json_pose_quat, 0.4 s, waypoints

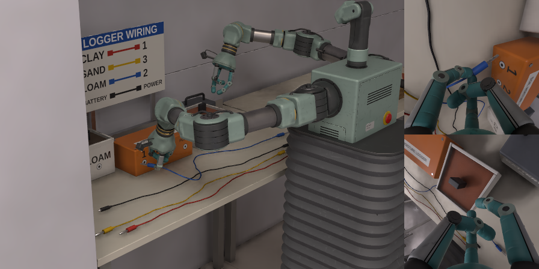R 633 13 1048, 0 47 -88, 0 -88 -47, 24, tips 0 28 102, 14 8 147, -14 8 147. L 472 472 924, 38 -6 -92, 85 42 32, 16, tips 0 -28 99, 5 -4 143, -12 -6 145. Base. Camera -1030 1785 1821, 65 -66 -37, -71 -70 0
{"right": {"position": [0.633, 0.013, 1.048], "rotation": [0.241, -0.971, 0.001, 0.000], "gripper": 0.024, "thumb": [0.000, 0.028, 0.102], "index": [0.014, 0.008, 0.147], "middle": [-0.014, 0.008, 0.147]}, "left": {"position": [0.472, 0.472, 0.924], "rotation": [0.181, 0.534, 0.822, 0.079], "gripper": 0.016, "thumb": [0.000, -0.028, 0.099], "index": [0.005, -0.004, 0.143], "middle": [-0.012, -0.006, 0.145]}, "base": [0.000, 0.000, 0.000]}

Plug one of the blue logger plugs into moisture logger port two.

{"right": {"position": [0.633, 0.013, 1.049], "gripper": 0.023, "index": [0.013, 0.008, 0.147]}, "left": {"position": [0.470, 0.388, 0.903], "rotation": [0.202, 0.670, 0.714, 0.028], "gripper": 0.001, "index": [-0.004, -0.002, 0.139], "middle": [-0.003, -0.005, 0.141]}, "base": [0.000, 0.000, 0.001]}
